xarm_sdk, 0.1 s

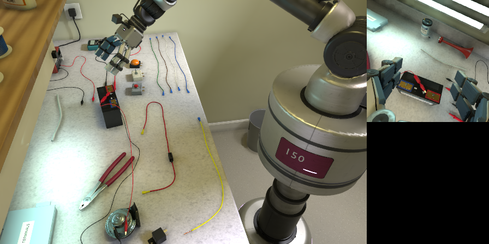R 228 -699 237, 70 -33 -64, -42 -91 0, 101. Camera 781 27 751, -60 -43 -68, -58 81 0
arm.set_servo_cartesian([228.1, -698.6, 236.8, 179.7, -50.2, -24.8])
arm.set_gripper_position(716)

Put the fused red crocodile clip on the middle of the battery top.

finish()
